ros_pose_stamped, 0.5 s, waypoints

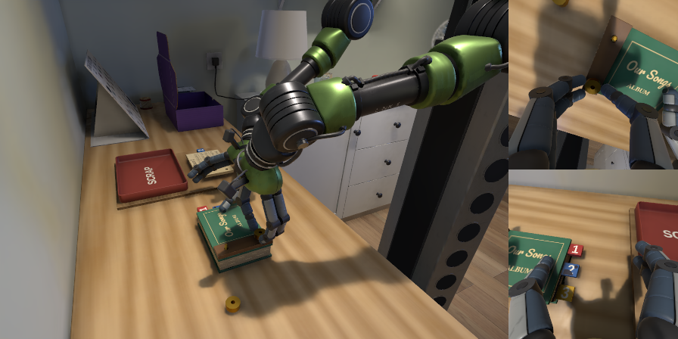R 545 40 52, 76 34 -56, 46 -88 9, 120, tips 0 -69 145, 12 68 147, -12 68 147. L 455 207 63, -4 7 -100, 53 -85 -8, 22, tips 0 20 145, 12 -19 147, -12 -18 146. Base. Camera 543 636 423, -15 -87 -47, -99 16 2
right_pose: {position: {x: 0.5449, y: 0.0396, z: 0.0524}, orientation: {x: -0.852, y: -0.230, z: -0.465, w: 0.072}}
right_gripper: {position: 0.1196}
right_thumb: {thumb_x: 0.0000, thumb_y: -0.0691, thumb_z: 0.1455}
right_index: {index_x: 0.0115, index_y: 0.0676, index_z: 0.1466}
right_middle: {middle_x: -0.0115, middle_y: 0.0676, middle_z: 0.1466}
left_pose: {position: {x: 0.4550, y: 0.2067, z: 0.0635}, orientation: {x: -0.961, y: -0.274, z: 0.011, w: 0.038}}
left_gripper: {position: 0.0215}
left_thumb: {thumb_x: 0.0000, thumb_y: 0.0200, thumb_z: 0.1446}
left_index: {index_x: 0.0115, index_y: -0.0190, index_z: 0.1466}
left_middle: {middle_x: -0.0115, middle_y: -0.0184, middle_z: 0.1461}
base: {forward: 0.0000, left: 0.0000, turn_left: 0.000}

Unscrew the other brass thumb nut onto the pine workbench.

right_pose: {position: {x: 0.5428, y: 0.0374, z: 0.0428}, orientation: {x: -0.851, y: -0.245, z: -0.462, w: 0.052}}
right_gripper: {position: 0.1162}
right_thumb: {thumb_x: 0.0000, thumb_y: -0.0659, thumb_z: 0.1459}
right_index: {index_x: 0.0115, index_y: 0.0677, index_z: 0.1465}
right_middle: {middle_x: -0.0115, middle_y: 0.0677, middle_z: 0.1465}
left_pose: {position: {x: 0.4541, y: 0.2069, z: 0.0630}, orientation: {x: -0.941, y: 0.338, z: -0.010, w: 0.034}}
left_gripper: {position: 0.0298}
left_thumb: {thumb_x: 0.0000, thumb_y: 0.0240, thumb_z: 0.1456}
left_index: {index_x: 0.0115, index_y: -0.0223, index_z: 0.1466}
left_middle: {middle_x: -0.0115, middle_y: -0.0230, middle_z: 0.1460}
